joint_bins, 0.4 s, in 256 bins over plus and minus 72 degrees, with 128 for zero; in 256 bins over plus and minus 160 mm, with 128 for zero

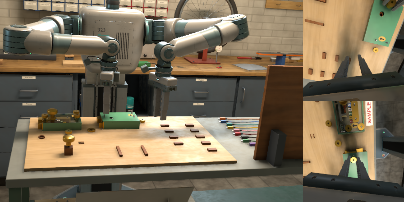R joints 90 26 -93 127 -92 87 -154, 440 -62 961, 0 0 -100, -97 26 0, 23. L joints 104 35 -111 120 -87 73 14, 512 144 960, 0 0 -100, -93 -36 0, 36. Torso joints 723. Base. Camera 2021 -291 1481, -93 24 -28, 23 97 7

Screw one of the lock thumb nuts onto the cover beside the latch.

127 129 127 129 127 128 128 26 128 128 128 128 128 128 128 72 128 128 128 128
